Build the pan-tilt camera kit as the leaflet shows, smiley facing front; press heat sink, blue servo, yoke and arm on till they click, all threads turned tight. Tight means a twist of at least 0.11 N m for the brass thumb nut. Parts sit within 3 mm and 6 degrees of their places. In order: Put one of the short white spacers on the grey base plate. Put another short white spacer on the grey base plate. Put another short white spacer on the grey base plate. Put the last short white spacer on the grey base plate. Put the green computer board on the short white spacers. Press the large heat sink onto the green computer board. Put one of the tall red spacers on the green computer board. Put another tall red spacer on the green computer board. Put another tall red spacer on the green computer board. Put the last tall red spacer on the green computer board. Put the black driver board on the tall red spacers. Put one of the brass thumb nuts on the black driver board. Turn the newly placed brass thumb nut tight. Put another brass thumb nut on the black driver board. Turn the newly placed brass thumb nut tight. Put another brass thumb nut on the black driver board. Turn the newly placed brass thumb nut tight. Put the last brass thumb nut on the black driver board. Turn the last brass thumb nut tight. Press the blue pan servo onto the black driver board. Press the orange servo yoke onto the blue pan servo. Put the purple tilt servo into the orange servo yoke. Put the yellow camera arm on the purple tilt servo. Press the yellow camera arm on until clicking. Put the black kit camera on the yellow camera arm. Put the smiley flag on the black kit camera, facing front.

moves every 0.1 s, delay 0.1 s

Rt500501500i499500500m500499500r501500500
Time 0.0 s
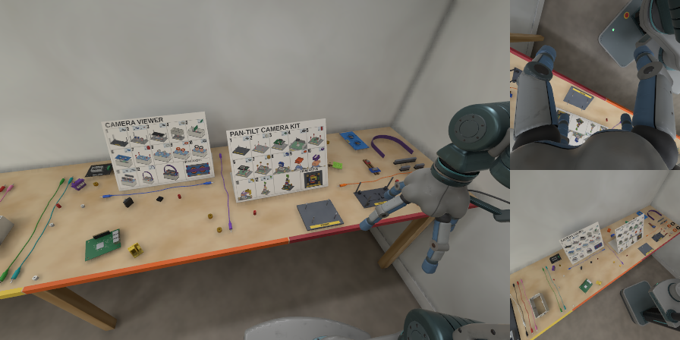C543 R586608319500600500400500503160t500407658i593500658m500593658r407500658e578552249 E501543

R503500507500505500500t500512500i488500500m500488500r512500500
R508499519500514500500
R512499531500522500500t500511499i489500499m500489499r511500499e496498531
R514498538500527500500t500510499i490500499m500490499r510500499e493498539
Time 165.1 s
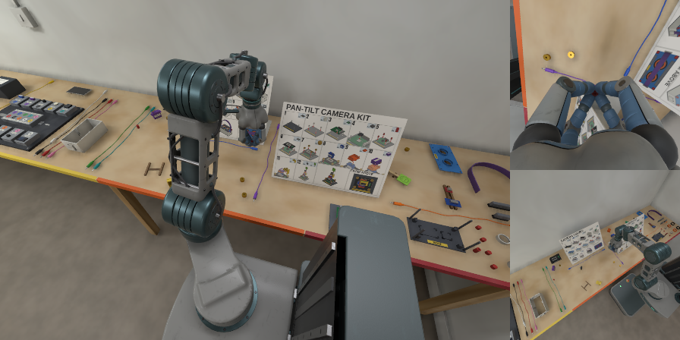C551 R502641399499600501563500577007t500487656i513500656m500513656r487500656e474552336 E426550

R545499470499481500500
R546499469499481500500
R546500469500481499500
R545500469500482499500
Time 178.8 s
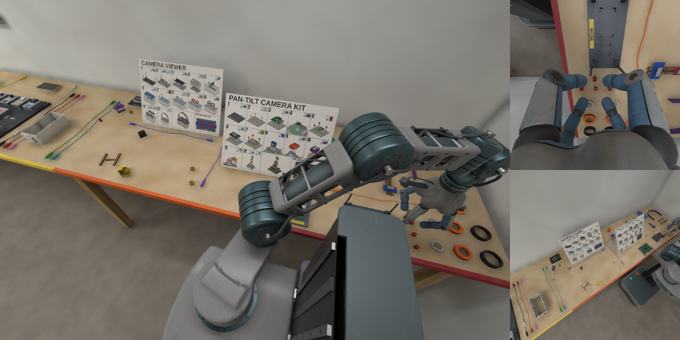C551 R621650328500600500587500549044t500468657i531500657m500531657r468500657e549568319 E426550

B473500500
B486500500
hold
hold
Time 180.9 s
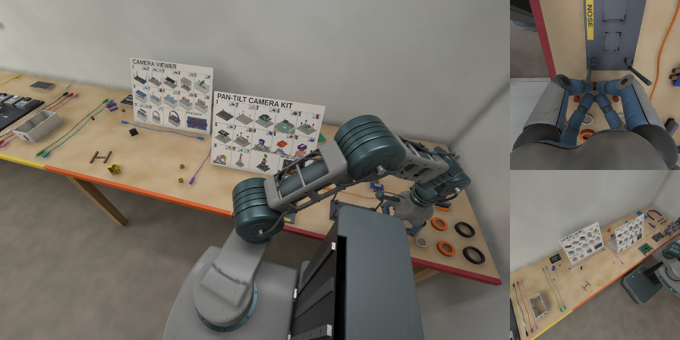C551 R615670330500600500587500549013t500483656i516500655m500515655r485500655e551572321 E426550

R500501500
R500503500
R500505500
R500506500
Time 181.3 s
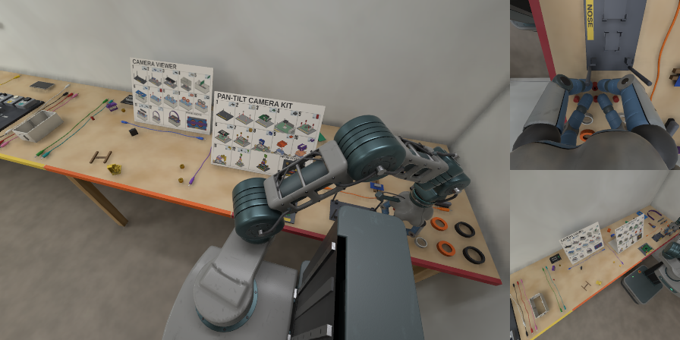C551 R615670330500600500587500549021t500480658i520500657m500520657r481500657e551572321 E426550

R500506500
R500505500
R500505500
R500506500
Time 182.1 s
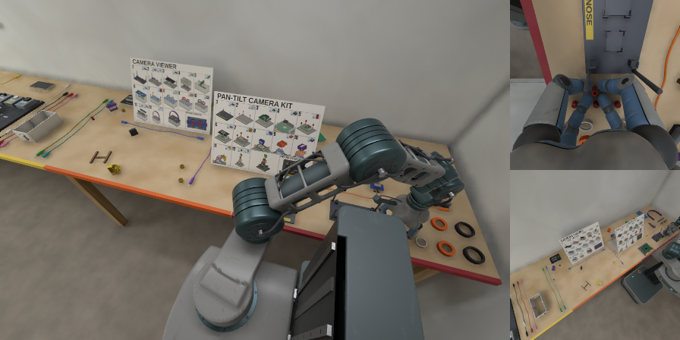C551 R615674330500600500587500549021t500480658i520500657m500520657r481500657e553574321 E426550

R500499500499500500500t500506500i495500500m500495500r505500500
hold
Rt500506500i495500500r505500500
Rt500502499i498500499m500499499r501500499
R499500499t500505497i494500497m500494497r506500497
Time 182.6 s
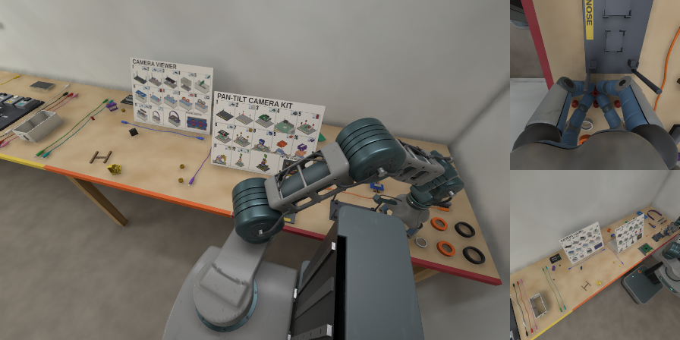C551 R615674330500600500587500549011t500486658i515500658m500516657r485500657e553574321 E426550

Rt500507496i491500495m500490495r509500495
R500500500m500491496r509500496
Rt500505498
Ri493500497r507500497
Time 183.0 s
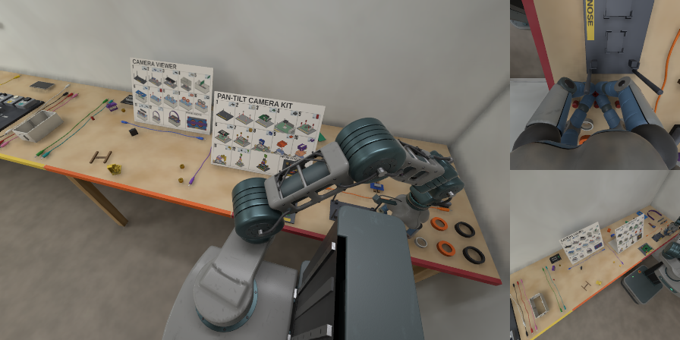C551 R615674330500600500587500549007t500488656i513500656m500514656r487500656e552574321 E426550

R500493500
R500482499
R500469499
R499458500
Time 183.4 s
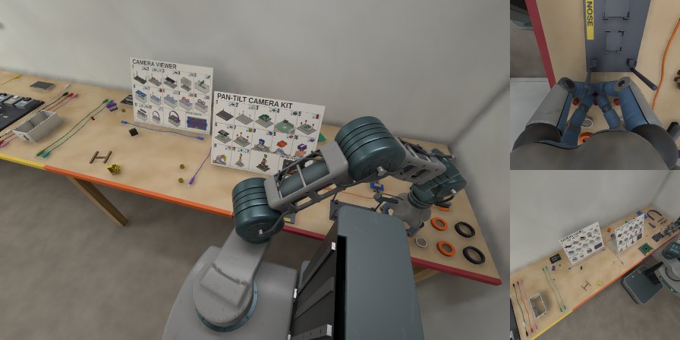C551 R615669330500600500587500549007t500488657i513500656m500514656r487500656e550571321 E426550

R493455503
R482460506
R469471511
R457485516
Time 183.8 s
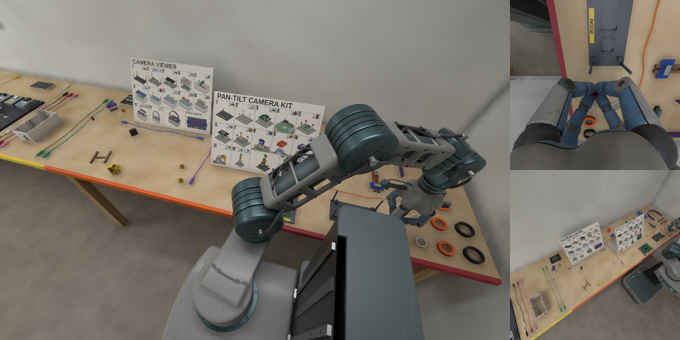C551 R610652332500600500587500549007t500488657i513500656m500514656r487500656e540563322 E426550

R450495518
R448500519
R449500519
R449500519
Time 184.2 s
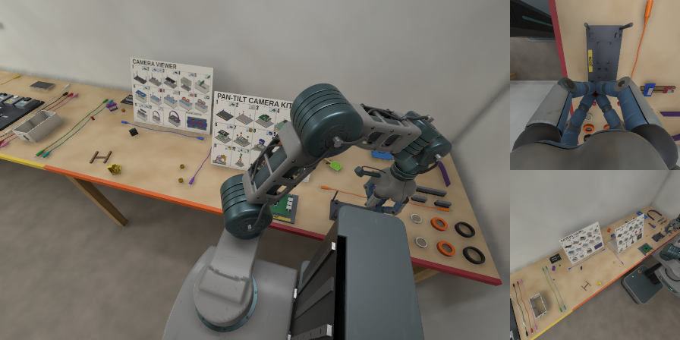C551 R589650339500600500587500549007t500488657i513500656m500514656r487500656e522556325 E426550

R449500519
R449500518
R449500518
R449500519
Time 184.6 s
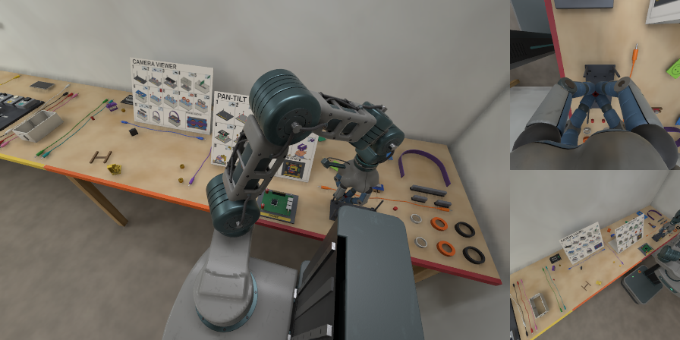C551 R571650346500600500587500549007t500488657i513500656m500514656r487500656e509553326 E426550

R450500518
R454500517500499500500
R461500514
R468499511
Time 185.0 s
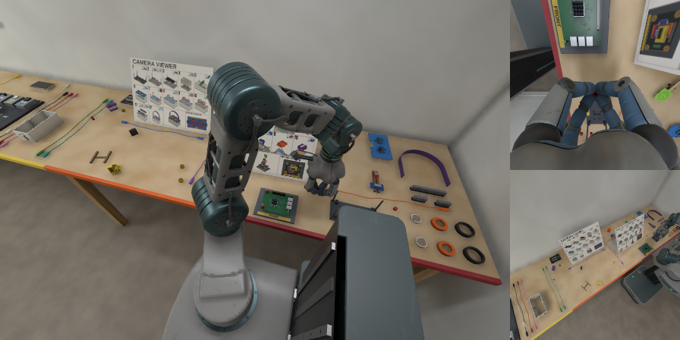C551 R548650355501600500587499549007t500488657i513500656m500514656r487500656e490550326 E426550

R479499508
R490500504
hold
R500500500501500501500
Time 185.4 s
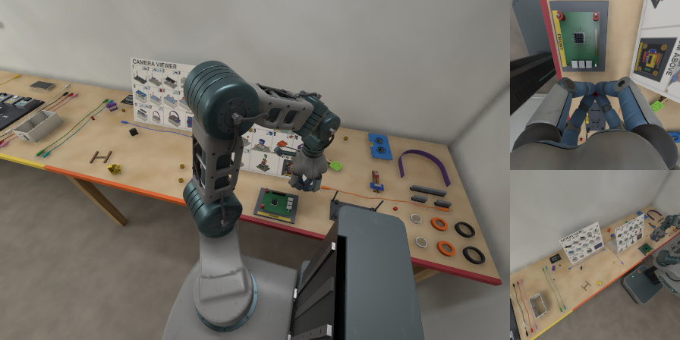C551 R540650358501600500587500549007t500488657i513500656m500514656r487500656e486549325 E426550

hold
hold
B501500500
B508500500
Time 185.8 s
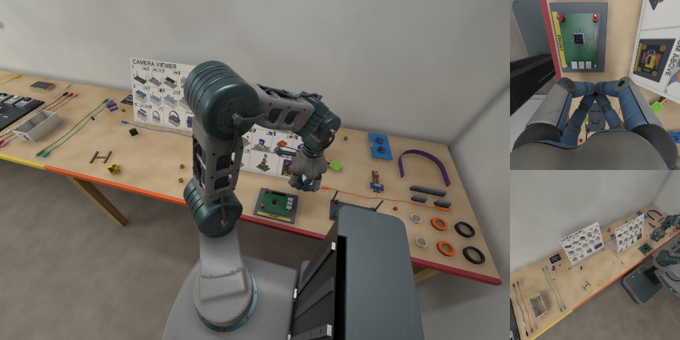C551 R540650358500600501587500549007t500488657i513500656m500514656r487500656e486549325 E426550

B517500501
B521500502
B514500502
hold
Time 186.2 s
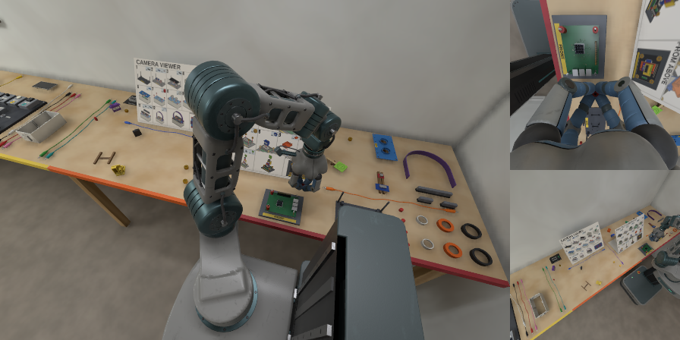C551 R541650358500600500587500549007t500488657i513500656m500514656r487500656e487549325 E426550

R503500499
hold
hold
hold
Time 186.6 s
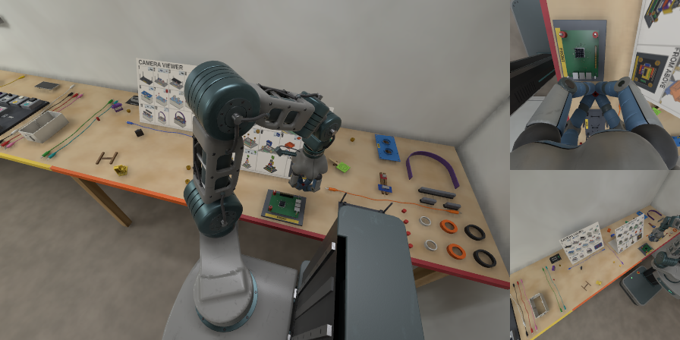C551 R540650358500600500587500549007t500488657i513500656m500514656r487500656e487549325 E426550

R500509500
R500518500
R500521500
R500517499
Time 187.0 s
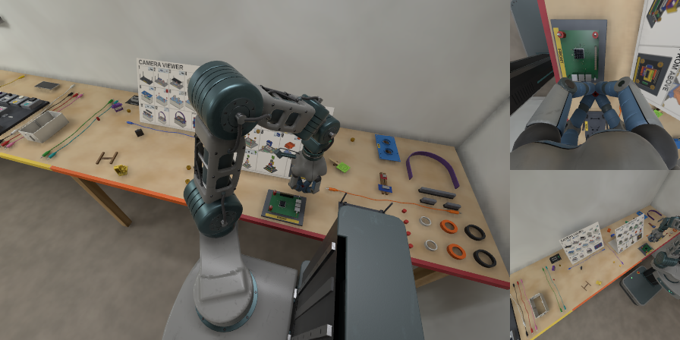C551 R540655358500600500587500549007t500488657i513500656m500514656r487500656e489550327 E426550

R500510500
hold
hold
hold
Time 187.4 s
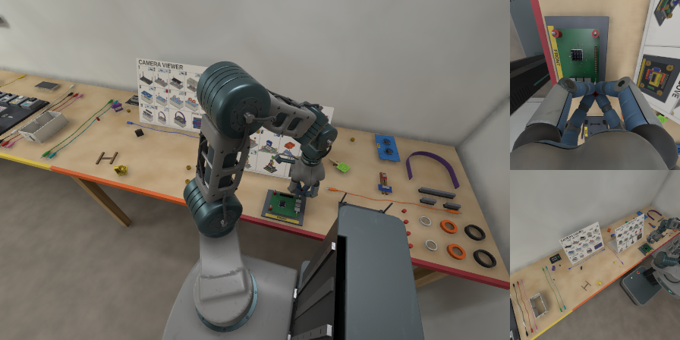C551 R540658358500600500587500549007t500488657i513500656m500514656r487500656e490551328 E426550

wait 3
R500501499
R500503499
R500504500499500500500
R500504500
R500504500
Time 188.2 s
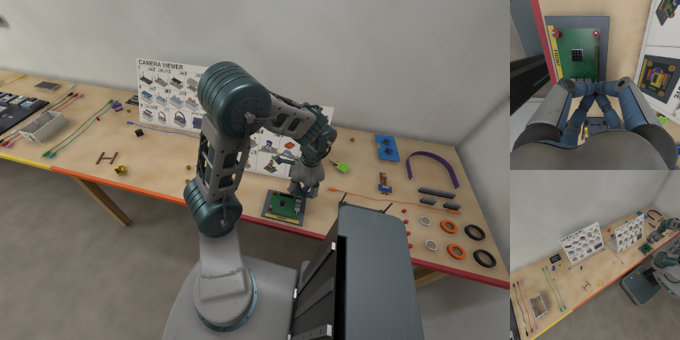C551 R540660358500600500587500549007t500488657i513500656m500514656r487500656e491551328 E426550

R499504500
R500504500
R500505500
R500505500
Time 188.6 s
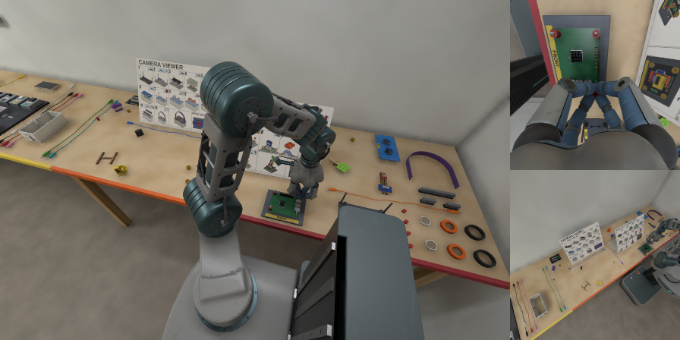C551 R540661358500600500587500549007t500488657i513500656m500514656r487500656e492551329 E426550

R500504500
R500504500
R500505500t500504498r508499496
R500505500
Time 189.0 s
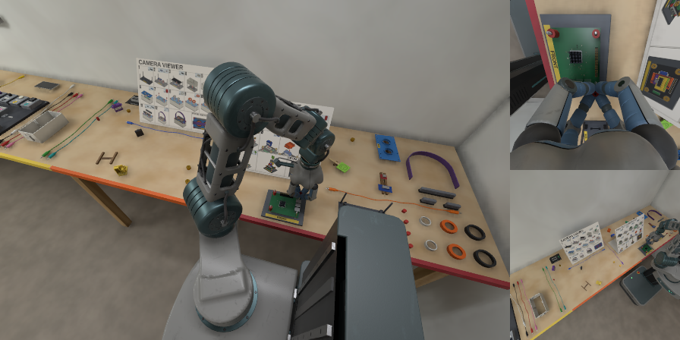C551 R540663358500600500587500549007t500488657i513500656m500514656r487500656e493552330 E426550

R500504500
R500504500
R500505500
R500505500
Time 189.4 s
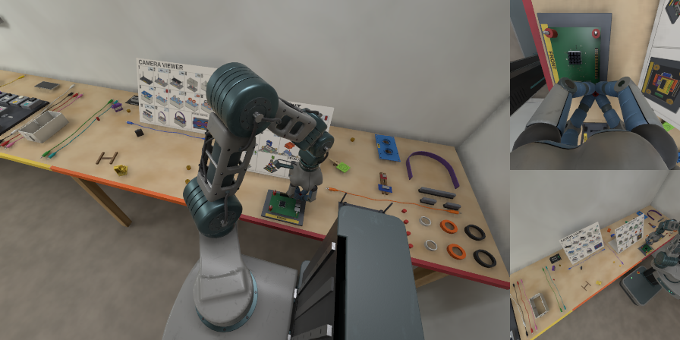C551 R540665358500600500587500549007t500488657i513500656m500514656r487500656e494552330 E426550

R500505500
R500504499
R500500500
hold
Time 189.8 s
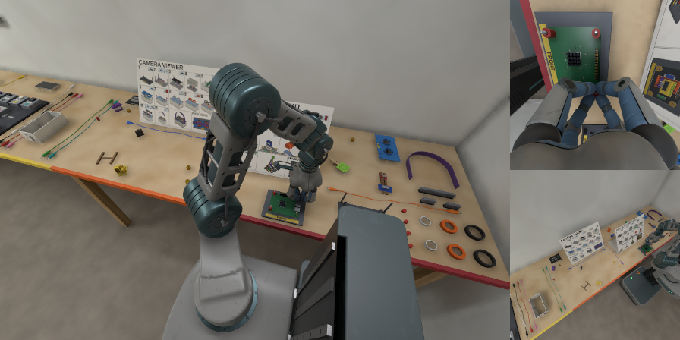C550 R540667358500600500587500549007t500488656i513500656m500514656r487500656e495552331 E426550

hold
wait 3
Rt500503499i495500498m501495498r505500498
Rt500501499i498500499m500498499r502500499
Rt500499500i501500500m500501500r499500500
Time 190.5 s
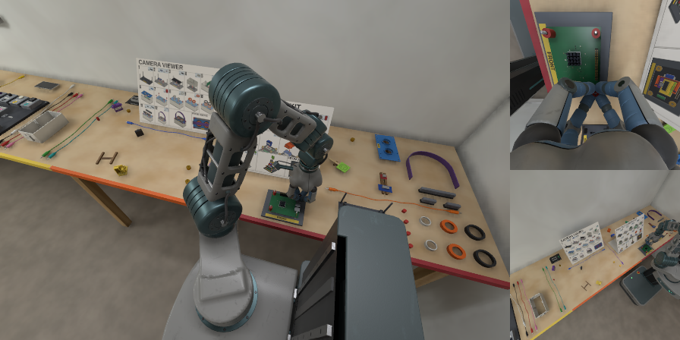C551 R540666358500600500587500549007t500488657i513500657m500514657r487500656e495552331 E426550

Rt500496500i503500500m500503500r497500500
Rt500496500i504500500m500504500r496500500
Rr496500500
Rt500497500m500501500
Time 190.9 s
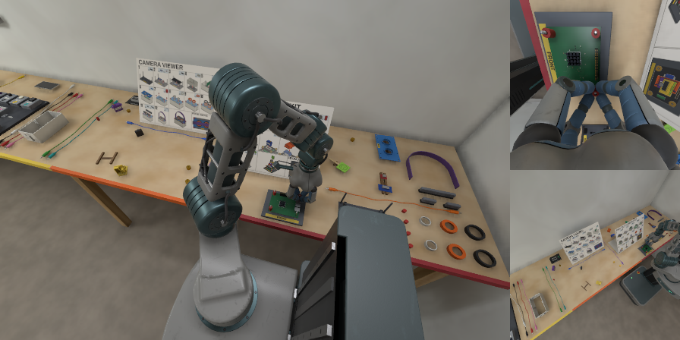C551 R540666358500600500587500549014t500485656i517500657m500518657r484500656e495552331 E426550

hold
R500498500
R500492500
R500485500t500499500i501500500
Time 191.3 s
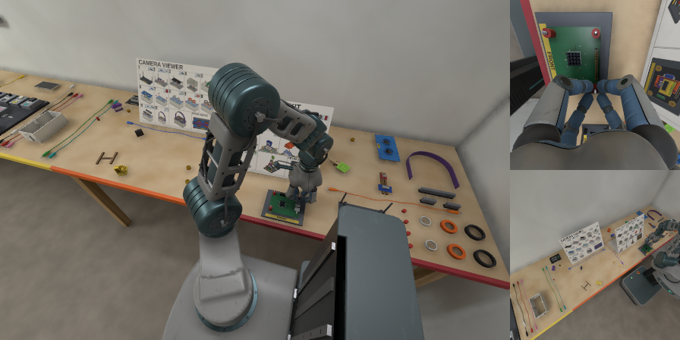C551 R540665358500600500587500549017t500482656i518500657m500518657r482500656e494552330 E426550

R500480499t500498501m500501501r499500501
R500478500i502500501r498500501
R500486500m500502501
Rm500501500
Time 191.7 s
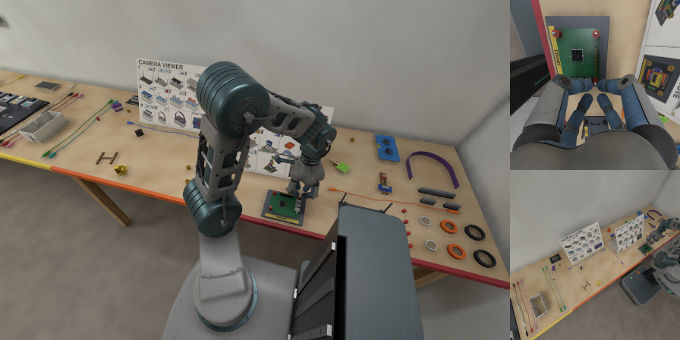C550 R540657358500600500587500549019t500481657i519500657m500519658r481500657e490550328 E426550

R500500500
hold
Rt500499500i501500500m500501500r499500500
R497496494500501500500t500488500i512500500m500512500r488500500
R491491485500503500500
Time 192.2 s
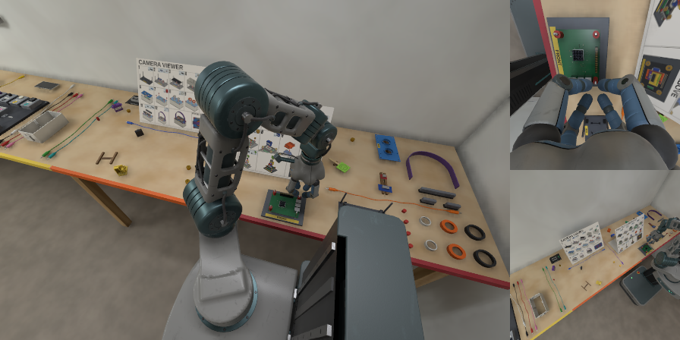C551 R540657357500600500587500549025t500478657i522500658m500522657r478500657e489550327 E426550

R479485481500505500500
R466482484500506500500
R456486498499507500500
R452492515499507501500
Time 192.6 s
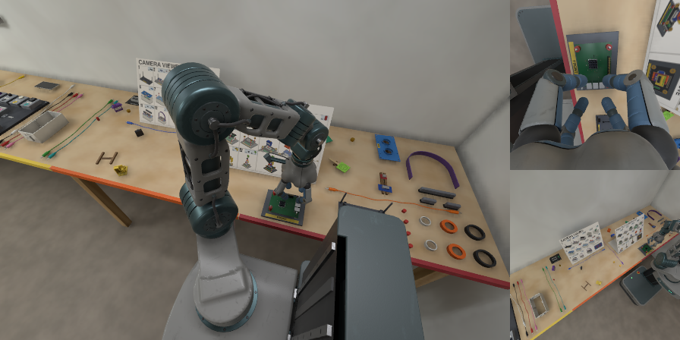C550 R527651352500600500591500541044t500469657i531500658m500531657r469500657e474548320 E426550

R452497528499507501500
R453499533500507500500
R453500534500507500500
R453500534500507500500
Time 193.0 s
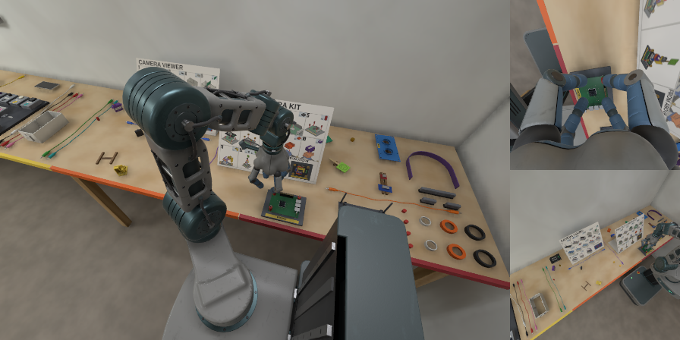C550 R507650364500600499595500532044t500469657i532500658m500532657r469500657e466548318 E426550

R454500535501508501500
R454500535501508501500
R455500534501507500500
R455500534501507500500
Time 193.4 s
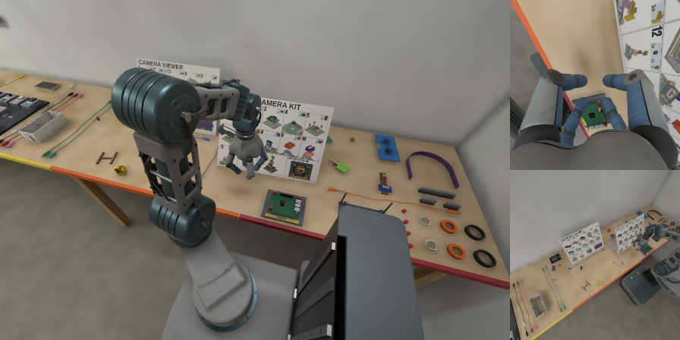C551 R488650379500600499598500521044t500469657i532500658m500532657r469500657e462549322 E426550

R454500534501507501500
R454500534500507501500
R455500535500508500500
R454500535501508500500
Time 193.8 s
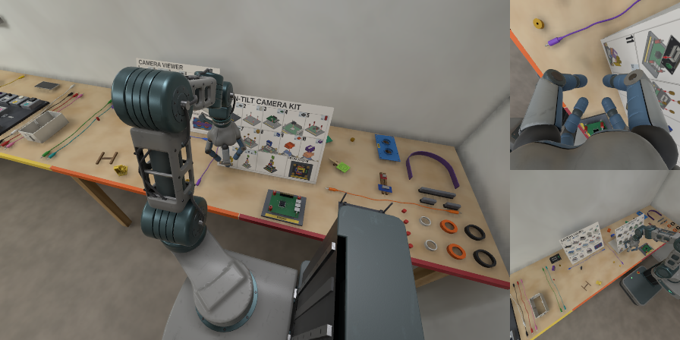C551 R469650393500600499599500510044t500469657i532500658m500532657r469500657e458552331 E426550

R456500533501507500500
R459500530501506500500
R465500527501506501500
R471500522501505501500
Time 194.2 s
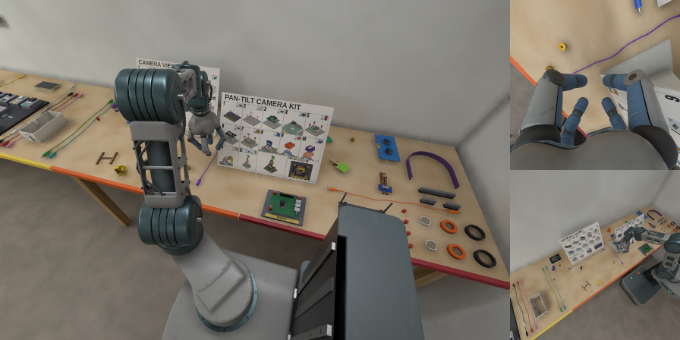C551 R451650406500600499600500501044t500469657i532500658m500532657r469500657e452557340 E426550

R482500514
R493500506
hold
R501499500
